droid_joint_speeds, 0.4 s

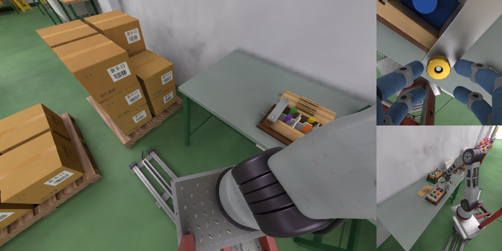R joints 83 17 129 -10 38 33, 317 -393 98, -11 4 -99, -31 -95 -1, 35, tips 18 -25 147, 18 26 147, -18 25 147, -18 -25 146. Torso joints 381. Base. Camera 292 175 519, 54 -12 -83, -21 -98 0

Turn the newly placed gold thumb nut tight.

[0.00, -0.05, 0.09, -0.08, -0.30, -2.05, 0.72, 0.000, 0.000, 0.000, 0.000, 0.000, 0.000, 0.000, 0.000, 0.000, 0.000, 0.000, 0.000, 0.000, 0.000, 0.000, 0.000]
